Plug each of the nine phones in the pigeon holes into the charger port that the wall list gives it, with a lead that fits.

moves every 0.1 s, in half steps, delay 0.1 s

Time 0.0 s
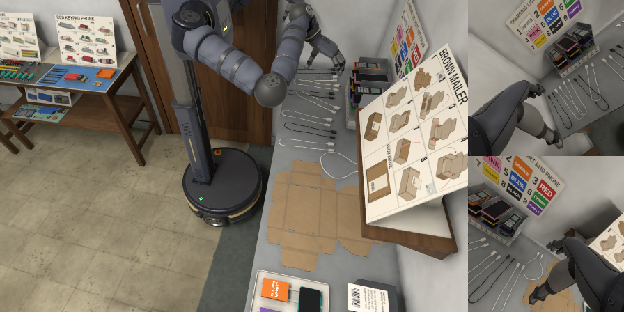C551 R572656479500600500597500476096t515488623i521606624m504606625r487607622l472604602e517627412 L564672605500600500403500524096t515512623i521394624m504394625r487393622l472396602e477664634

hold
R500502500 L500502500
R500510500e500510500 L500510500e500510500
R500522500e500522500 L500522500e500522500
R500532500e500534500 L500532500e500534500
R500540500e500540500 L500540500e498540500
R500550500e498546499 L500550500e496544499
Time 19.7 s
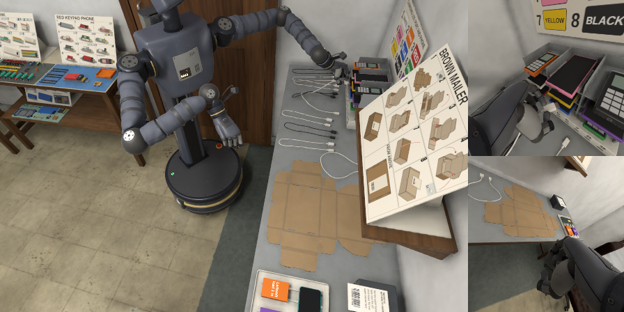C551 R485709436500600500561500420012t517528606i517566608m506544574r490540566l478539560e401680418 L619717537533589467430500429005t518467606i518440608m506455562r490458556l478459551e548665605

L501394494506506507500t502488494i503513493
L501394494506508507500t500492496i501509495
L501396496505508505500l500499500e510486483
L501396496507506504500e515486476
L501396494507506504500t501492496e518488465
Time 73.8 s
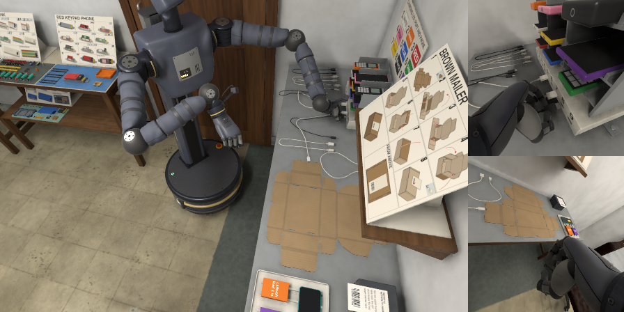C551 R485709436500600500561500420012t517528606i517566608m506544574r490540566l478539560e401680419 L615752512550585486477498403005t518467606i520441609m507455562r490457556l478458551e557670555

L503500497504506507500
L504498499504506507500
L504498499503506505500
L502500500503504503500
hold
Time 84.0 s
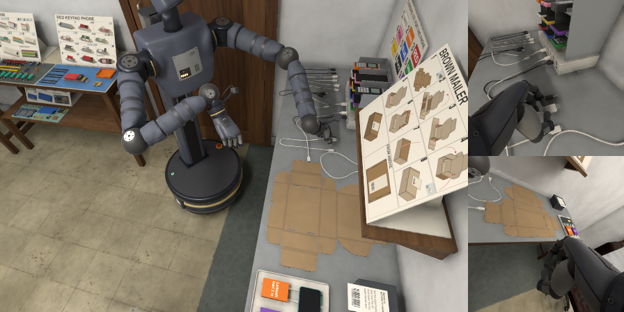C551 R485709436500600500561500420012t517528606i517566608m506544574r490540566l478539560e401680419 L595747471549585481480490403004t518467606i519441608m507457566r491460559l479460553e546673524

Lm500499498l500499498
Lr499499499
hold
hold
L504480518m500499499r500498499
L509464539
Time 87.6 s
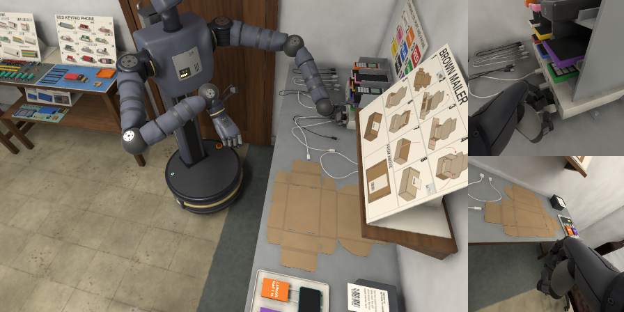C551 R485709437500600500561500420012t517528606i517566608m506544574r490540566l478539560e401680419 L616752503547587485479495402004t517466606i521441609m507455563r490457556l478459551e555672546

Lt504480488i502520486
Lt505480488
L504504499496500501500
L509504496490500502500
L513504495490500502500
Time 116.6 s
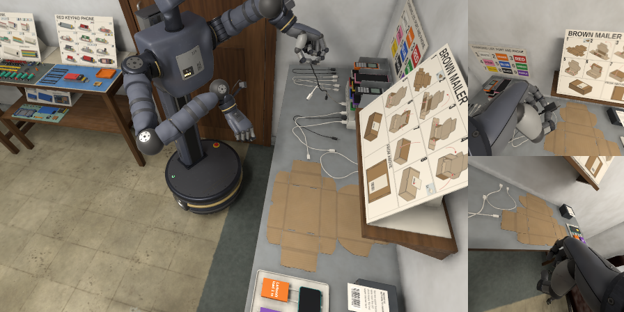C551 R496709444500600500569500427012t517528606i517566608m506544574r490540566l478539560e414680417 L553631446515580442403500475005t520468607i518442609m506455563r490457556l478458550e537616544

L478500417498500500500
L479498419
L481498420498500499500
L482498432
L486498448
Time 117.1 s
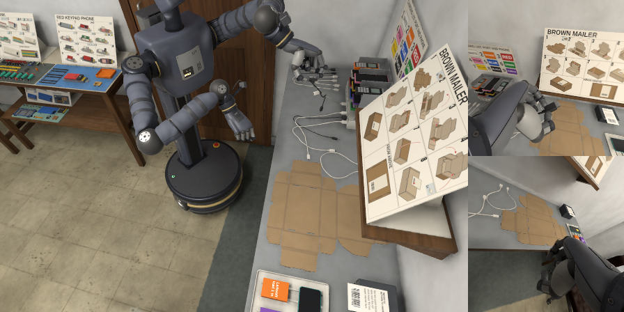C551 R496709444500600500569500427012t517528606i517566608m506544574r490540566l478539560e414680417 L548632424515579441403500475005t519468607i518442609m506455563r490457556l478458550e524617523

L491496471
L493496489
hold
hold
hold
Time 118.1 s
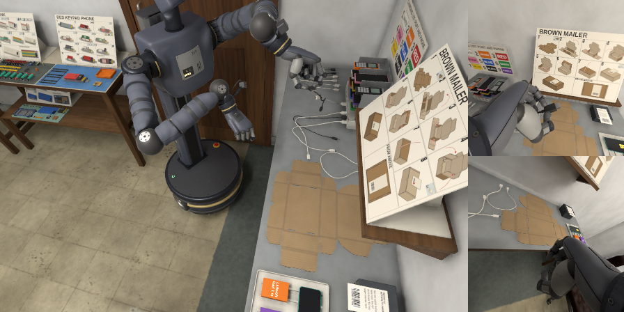C551 R496709444500600500569500427012t517528606i517566608m506544574r490540566l478539560e414680417 L546631416515579440403500475005t518467607i518441610m506455563r490457556l478458550e518619516

hold
hold
hold
hold
Lt503480488i505521484
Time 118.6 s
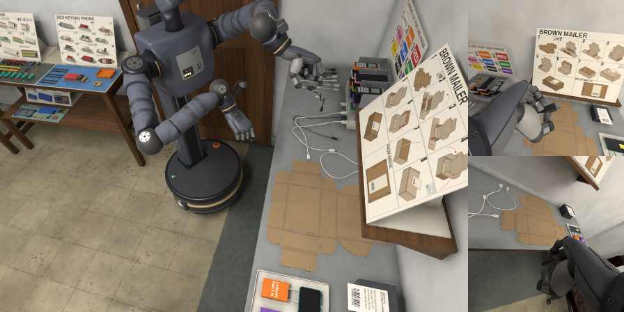C551 R496709444500600500569500427012t517528606i517566608m506544574r490540566l478539560e414680417 L546631416515579440403500475005t518467607i518441610m506455563r490457556l478458550e518619516

hold
hold
hold
hold
hold
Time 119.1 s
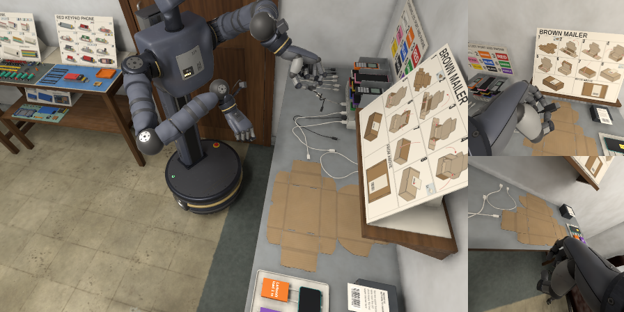C551 R496709444500600500569500427012t517528606i517566608m506544574r490540566l478539560e414680417 L546631416515579440403500475005t518468607i518441609m506455563r490457556l478458550e518619516

hold
hold
hold
hold
hold
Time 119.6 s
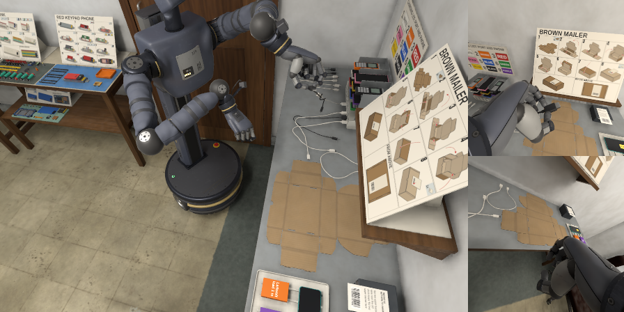C551 R496709444500600500569500427012t517528606i517566608m506544574r490540566l478539560e414680417 L546631416515579440403500475005t518468607i518441609m506455563r490457556l478458550e518619516

hold
hold
hold
hold
hold
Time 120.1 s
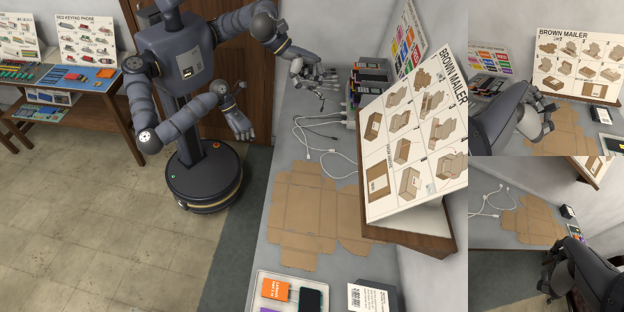C551 R496709444500600500569500427012t517528606i517566608m506544574r490540566l478539560e414680417 L546631416515579440403500475005t518468607i518441609m506455563r490457556l478458550e518619516

hold
hold
Lt504480488
hold
hold
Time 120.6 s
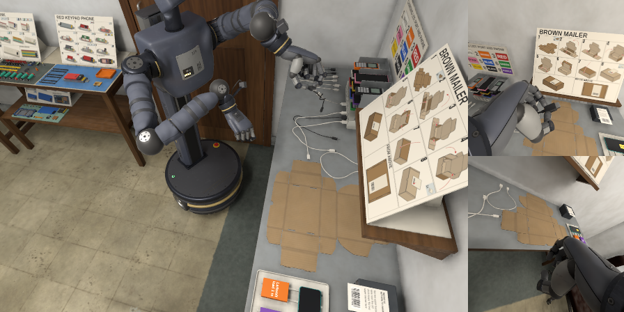C551 R496709444500600500569500427012t517528606i517566608m506544574r490540566l478539560e414680417 L546631416515579440403500475005t519468607i518442609m506455563r490457556l478458550e518619516

hold
hold
hold
hold
hold
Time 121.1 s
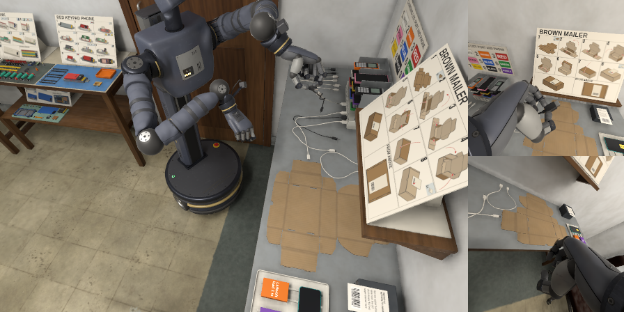C551 R496709444500600500569500427012t517528606i517566608m506544574r490540566l478539560e414680417 L546631416515579440403500475005t520468607i518442609m506455563r490457556l478458550e518619516

hold
hold
hold
L497526505
L496556509502502500500
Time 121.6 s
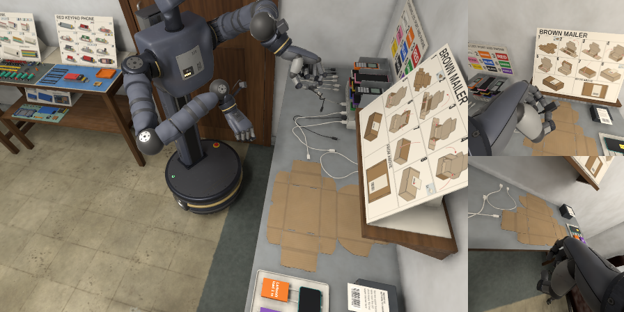C551 R496709444500600500569500427012t517528606i517566608m506544574r490540566l478539560e414680417 L546631416515579440403500475005t520468607i518442609m506455563r490457556l478458550e518619516

L499576513502502501500
L499584515502502501500
L497586515504502501500
L495586515t500483491i504517488m500500499r500500499
L497584515502500501500t500488494i503513491m500499499
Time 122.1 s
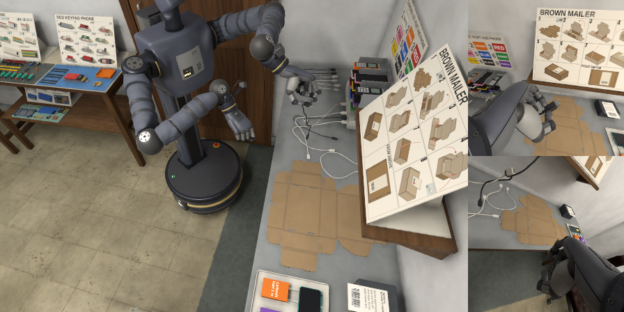C551 R496709444500600500569500427012t517528606i517566608m506544574r490540566l478539560e414680417 L545651420514580442403500477005t521468607i518442609m506455563r490457556l478458550e528625521

L497586515504502501500t499491496i502511493
L497584515504502501500
L497584515504502501500m500500501
L500580516
L502576518502500501500
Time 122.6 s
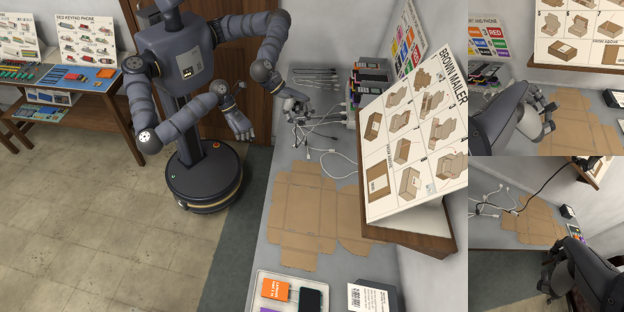C551 R496709444500600500569500427012t517528606i517566608m506544574r490540566l478539560e414680417 L545674424513582444402500478005t520468607i518442609m506454562r490457555l478458550e535633523

L505570521504500501500
L508568525504498501500
L510562526502498501500
L512560526502498501500
L512556526504498501500
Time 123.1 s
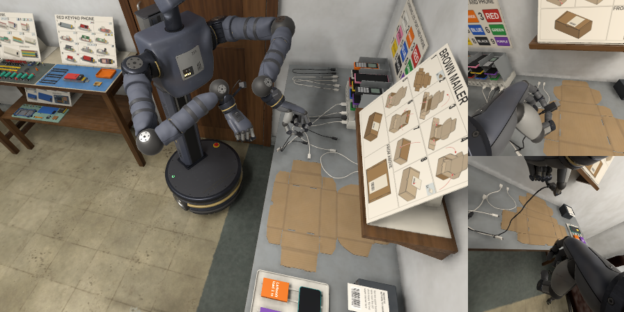C551 R496709444500600500569500427012t517528606i517566608m506544574r490540566l478539560e414680417 L546693430512583446403500478005t520468607i518442609m506454563r490457555l478458550e539641526

L513552528504498501500
L515552527504498501500
L515552527
L515552527502498501500
L513550528502496501500
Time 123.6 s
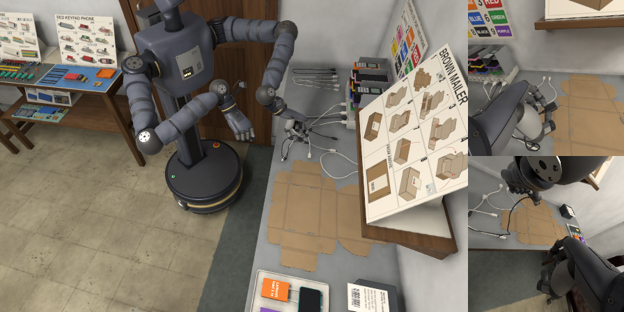C551 R496709444500600500569500427012t517528606i517566608m506544574r490540566l478539560e414680417 L550708437513585449403500476005t520468607i518442609m506454563r490457555l478458550e543647529

L512546526
L511540520504498499500
L507524513
hold
hold
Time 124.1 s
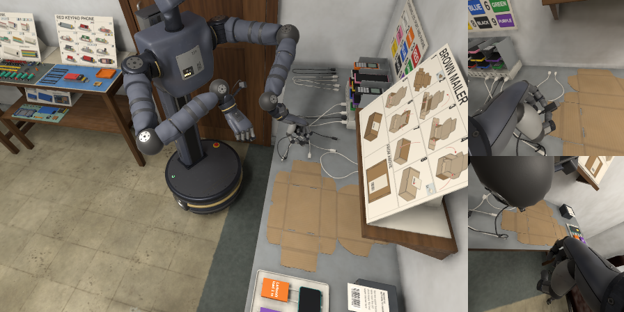C551 R496709444500600500569500427012t517528606i517566608m506544574r490540566l478539560e414680417 L553719443513586451403500474005t520468607i518442609m506454563r490457555l478458550e545652532

hold
L518502500500490500500
L537506500500478500500
L547510499500472502500
L549512501500470502500
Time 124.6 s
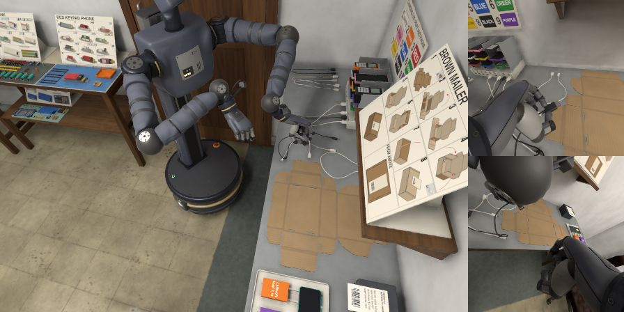C551 R496709444500600500569500427012t517528606i517566608m506544574r490540566l478539560e414680417 L557720443517586452406500467005t520468607i518442609m506454563r490457555l478458550e545654530

L554512502500468500500
L552510502500468500500
L547510509500470500500
L543512517500470500500
L537514526500472498500t499490495r499500500
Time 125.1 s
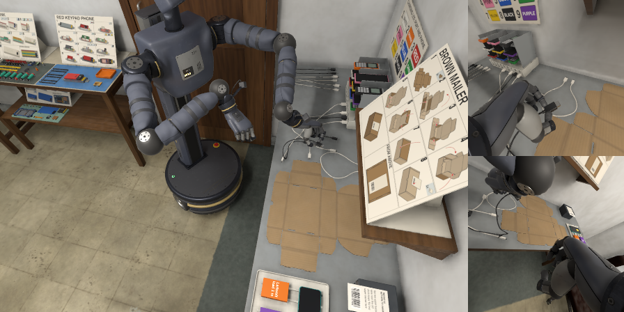C551 R496709444500600500569500427012t517528606i517566608m506544574r490540566l478539560e414680417 L571723444529587459419499441005t520468607i518442609m506454563r490457555l478458550e541658525

L531516534500472500500
L526514541500472500500
L522514548500474500500
L517516554500474500500
L516518558500474500500
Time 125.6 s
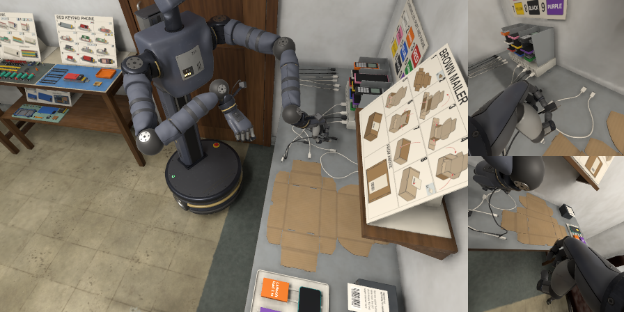C551 R496709444500600500569500427012t517528606i517566608m506544574r490540566l478539560e414680417 L580727454538587468437499422005t520468607i518442609m506454563r489457555l478458550e542662525

L513516556500476500500
L516516558502476500500
L514516558502474500500
L513518556500474500500
L512516551500478500500
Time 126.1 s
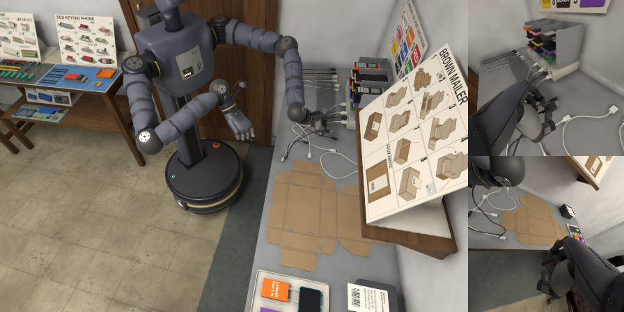C551 R496709444500600500569500427012t517528606i517566608m506544574r490540566l478539560e414680417 L585732470545587478457500410005t520468607i518442609m506454563r489457555l478458550e545664531

L512512542500482500500
L506506523500488500500
L502502508
hold
hold
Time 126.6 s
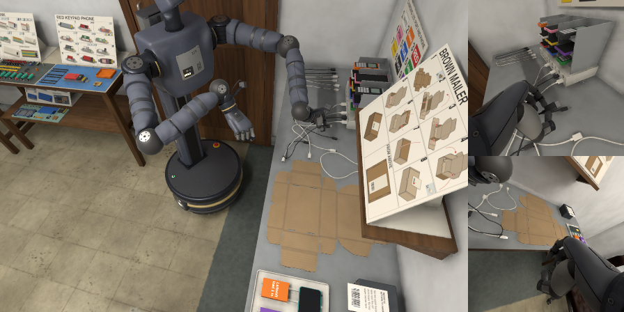C551 R496709444500600500569500427012t517528606i517566608m506544574r490540566l478539560e414680417 L587734479548587484470499405005t520468607i518442609m506454563r489457555l478458550e547666535

hold
hold
hold
R520514499505492495500 L480502527500512500500
R541530499510484491500 L460504557500524500500
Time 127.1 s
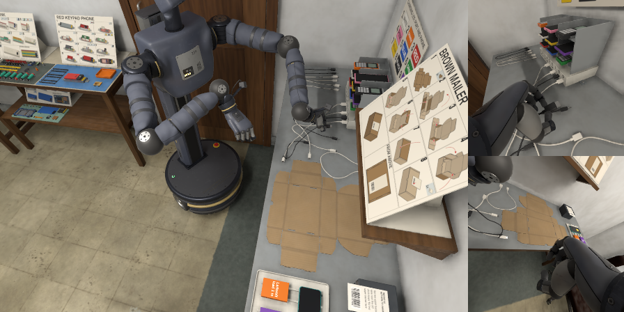C551 R496709444500600500569500427012t517528606i517566608m506544574r490540566l478539560e414680417 L587734479548587484470499405005t520468607i518442609m506454563r489457555l478458550e547666535

R556544501514478489500 L449506578500530500500t499488494i502512493l500500501e534474593
R566550501515476486500 L442508584500532500500t499486493i503514492e527474588
R569554498517474486500 L447508572502528500500t499484491i503515490e520484575
R569554498519474485500 L461506552502520501500t500482490i504517489
R571554498519474485500 L480502527500510502500t500481488i504519487
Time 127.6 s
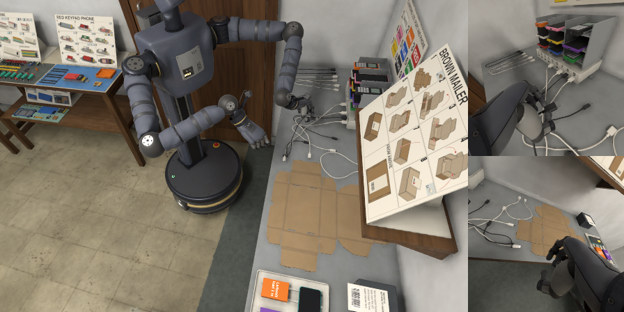C551 R512720444508599513581501442012t517528606i517566608m506544574r490540566l478539560e414688419 L574736497543586473446500416005t520468607i518442609m506454563r489457556l478458551e555661556

R571556498520474487500 L494502510t500482489i503518488
R567558498518476490500 Lt500486492i503514491m500500499l500500499
R562560500514482490500 Lt500490495i502511494
R550560503509488494500 Ll501500500
R540560503505492497500
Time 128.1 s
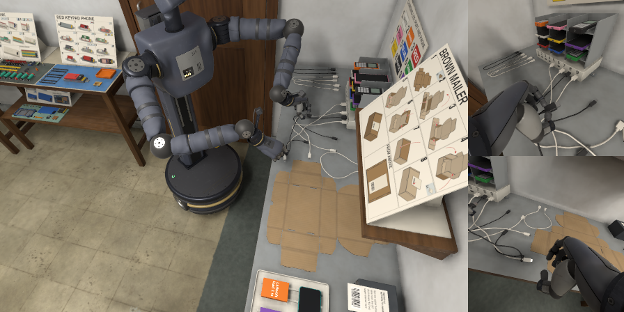C551 R530735444513594532592501461012t517528606i517566608m506544574r490540566l478539560e422695425 L571737500541587471443500418005t520468607i518442609m506454562r489457555l477458550e555660560

R530554503503496497500 Lm500500501
R521544503
R511526502
hold
hold
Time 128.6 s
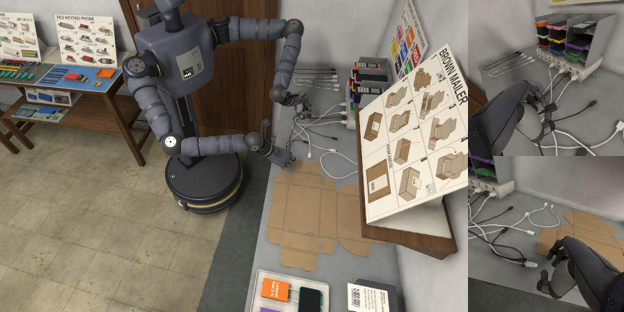C551 R537747445513593535594500465012t517528606i517566608m506544574r490540566l478539560e428699431 L571737500541587471443500418005t520468607i519442609m506454563r489457556l478458550e555660560

hold
hold
R508510515498492500500
R515520529496482501500
R518526535496480501500
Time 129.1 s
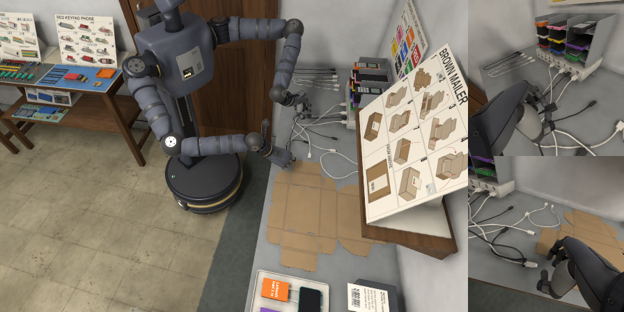C551 R538748446512593535594500467012t517528606i517566608m506544574r490540566l478539560e429699431 L571737500541587471443500418005t520468607i519442609m506454563r489457556l478458550e555660560

R516528531496482501500
R509534522498488500500
R504534509498494500500
R500522502
hold
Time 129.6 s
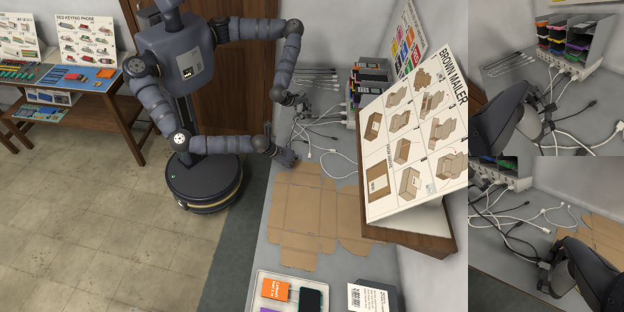C551 R541757452506594534598500480012t517528606i517566608m506544574r490540566l478539560e435701437 L571737500541587471443500418005t520468607i519442609m506454563r489457556l478458550e555660560

Rt500499500
hold
Rt500500501
Rt500504501i500496501
hold
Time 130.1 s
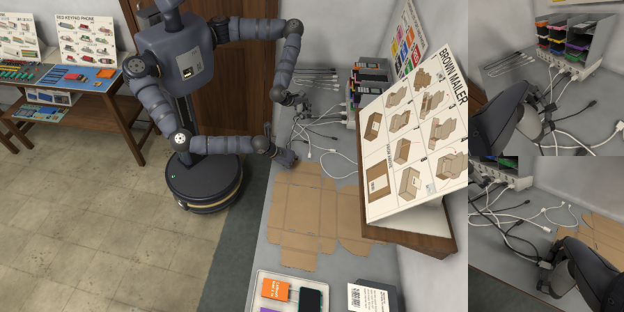C551 R541757452507594533598500480012t517528606i517566607m506544574r490540566l478539560e435701437 L571737500541587471443500418005t520468607i519442609m506454563r489457556l478458550e555660560

Rt500504500i500495500
Rt500503500i501495500
Ri501495500
Rt500502500i501495500
Rt500501500i500499500
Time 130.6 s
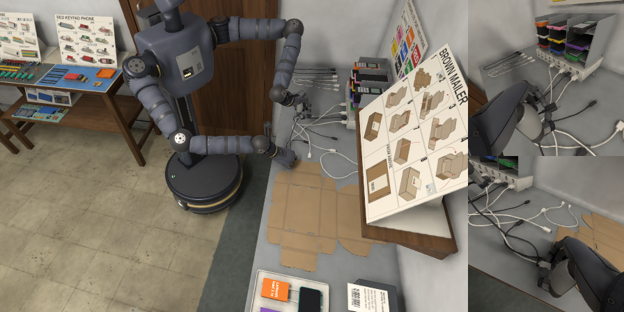C551 R541757452507594533598500480004t518532606i519559608m506544574r490540566l478539560e435701437 L571737500541587471443500418005t520468607i519442609m506454563r489457556l478458550e555660560

R498504500t501504498i501495497m500500499r500500499l501500499
Rt501510494i502490493m500500497r500500497l501500497
Rt501514492i502486491
Rt501512494i502488493m500500497r500500497l501500497
Rt500509497i500490496m500500497r500500497l501501497
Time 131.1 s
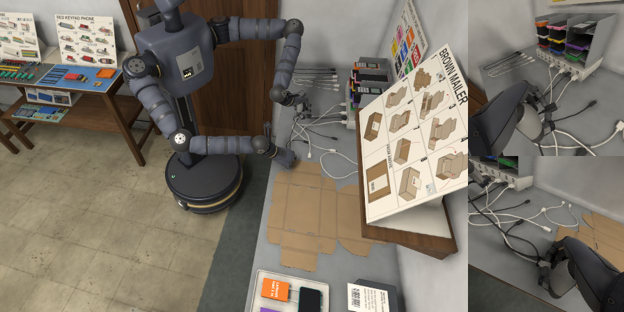C551 R541757452507594533598500480001t518535605i521557607m506544571r490540563l479539557e435702437 L571737500541587471443500418005t520468607i519442609m506454563r489457556l478458550e555660560

Rt500504499i498494498m500500497
Rt501505498i500493497m500500497r500500497l500500498
Rt501507496i501492496m500500497r500500497l500500498
Rt501509495i502490495m500500497l500500498
Rt501511495i502489494m500500497r500501498l500501498
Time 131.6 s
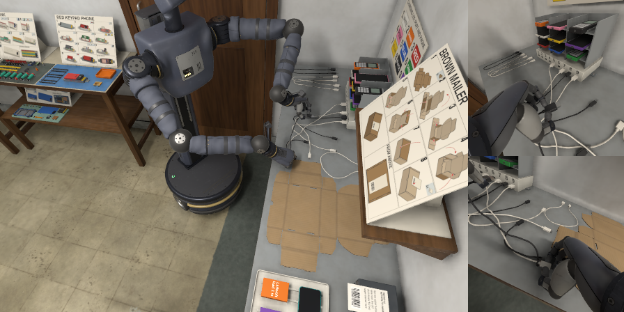C551 R541757453507594533598500480001t518535605i518557607m506544566r490540559l479540553e435701437 L571737500541587471443500418005t520468607i519442609m506454563r489457556l478458550e555660560

Rt501512494i502487493
Rt502513493i503486492m500501498l500501499
Rr499501499l500501499
hold
Rr500501499 L510500514500496500500
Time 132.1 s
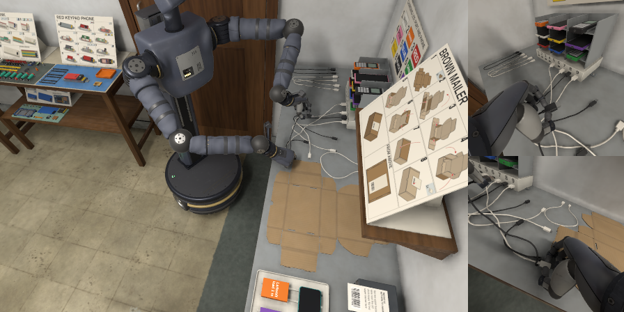C551 R541757452507594533598500480001t518535605i519556607m506545563r490541557l478541551e435701437 L571737500541587471443500418005t520468607i519442609m506454563r489457556l478458550e555660560

L522500534500490500500
L530500550500484500500
Rr499502499 L534500556500482500500
L536500555500482500500
L535500553500484500500
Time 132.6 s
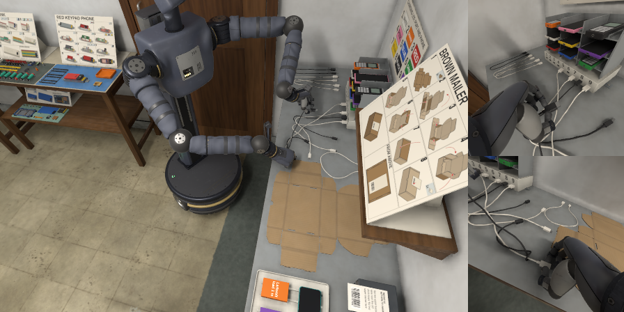C551 R541757452507594533598500480001t519535605i519556607m506545563r490543556l478542551e435701437 L578737511544587476453500412005t520468607i519442609m506454563r489457556l478458550e556660568

L533500552502484500500
L530500548502484500500
L520500532500490500500
L507500513
hold
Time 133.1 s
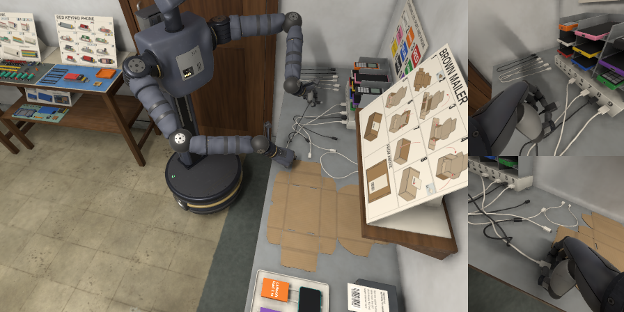C551 R541757452507594533598500480001t519535605i519556607m506545563r489543556l478542551e435701437 L585737523546587482464500407005t520468607i519442609m506454563r489457556l478458550e556660577

hold
L502500501500498500500
L518508514500492498500
L534518529500484498500
L542524537500482498500
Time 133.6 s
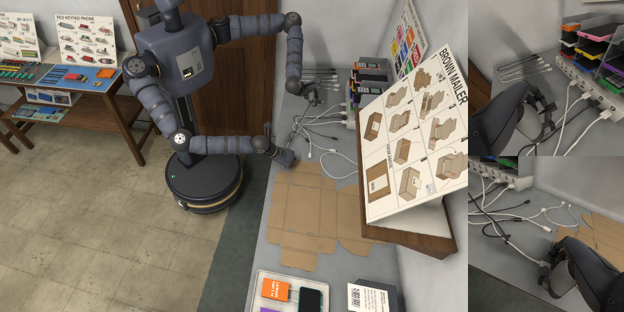C551 R541757452507594533598500480001t519535605i519556607m506545563r489543556l478542551e435701437 L588738525548586484468500405005t520468607i519442609m506454563r489457556l478458550e556661578

L542524537500482498500
R499502506500502500500 L542524537500480498500e500504500
R499500513500506500500 L540524538500480500500
R499500515502506500500 L537528536500482500500
R499500515502506500500t500511495i502488493 L533532535500486498500t500489494
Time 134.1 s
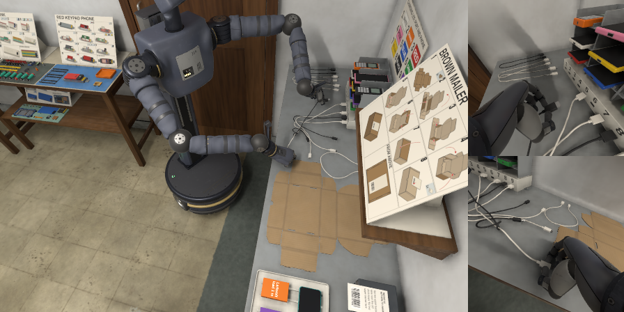C551 R541757454508594533597500477001t519535605i519556607m506545563r489543556l478542551e434702437 L599745535550586492485500401005t520468607i519442609m506454563r489457556l478458550e556663579

R499498515500508500500t499507497i501492496m500501499 L523536527500490498500
R499498515500508500500t499504498i500494496 L513540522
R499498515500506500500 L506540515502498500500
R499498513500506500500 L501536512
R498498509 L499522506
